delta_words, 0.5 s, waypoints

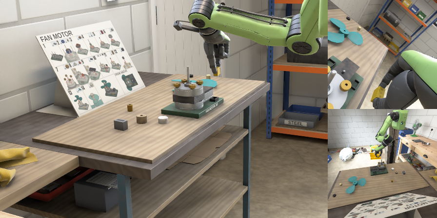R 151 331 1527, 9 99 8, 44 -11 89, 9, tips 15 30 124, 16 63 126, 6 45 63, -10 43 55. Base. Camera 491, -1 29 96, 100 4 0

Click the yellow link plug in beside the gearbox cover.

R right 1 down 16 tipaway 0 close 9t502517494i502482494m500499500r500500500 B500500500
